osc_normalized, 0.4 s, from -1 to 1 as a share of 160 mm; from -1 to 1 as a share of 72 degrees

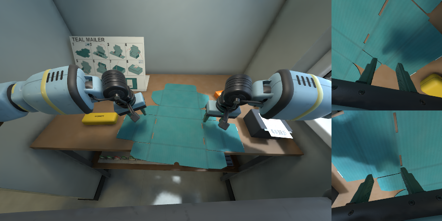R 502 -232 46, 19 -3 -98, 16 99 0, 61. L 541 110 56, 25 -13 -96, -22 96 -19, 43. Base. Head -2 49. Camera 209 -3 456, 66 -3 -75, -4 -100 0

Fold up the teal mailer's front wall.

[-0.253, 0.504, -0.036, 0.021, 0.140, -0.005, -0.50, -0.488, -0.215, 0.075, -0.223, 0.122, 0.381, -0.19, 0.000, 0.000, 0.000, 0.000, 0.000]
